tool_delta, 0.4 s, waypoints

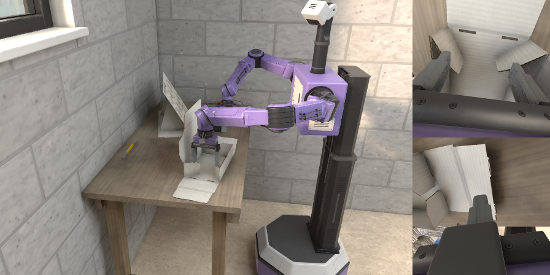R 98 722 1627, -9 95 -30, 29 31 91, 0. L 1 720 1288, 1 100 -1, -94 1 33, 92. Base. Camera 801, 0 43 90, 100 0 0

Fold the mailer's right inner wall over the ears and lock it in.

R502544539495499500501 L500502510500499500501 B500500500
